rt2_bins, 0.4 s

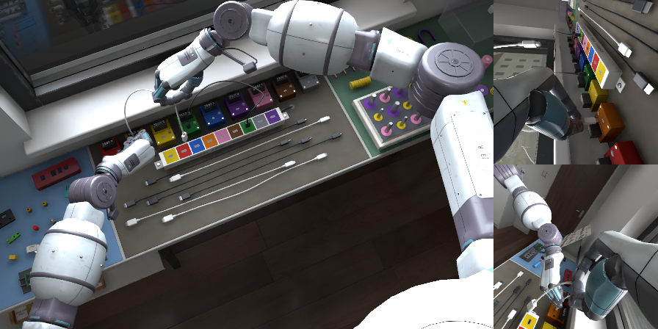R 738 102 289, -2 35 -94, -5 94 35, 0, tips 24 49 134, 28 65 136, 9 56 79. L 778 227 90, 79 -3 -62, -5 99 -11, 0, tips 21 -49 154, 24 -69 156, 9 -55 82. Base. Camera 148 151 1299, 34 -14 -93, -39 -92 0

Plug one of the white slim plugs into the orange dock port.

0 128 128 127 128 128 128 255 128 128 128 128 128 128 128 128 128 127 129 126 133 132 121 254 128 128 128 128 128 128 128 128 128 128 128 128
